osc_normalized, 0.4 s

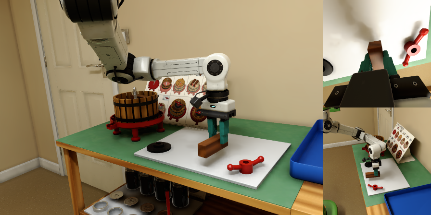R 658 -129 83, 0 0 -100, -12 -99 0, 29. Base. Camera -77 -497 391, 76 61 -24, 61 -79 -7

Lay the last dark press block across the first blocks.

[0.006, 0.027, 0.018, 0.000, 0.000, -0.028, 1.00, 0.000, 0.000, 0.000]
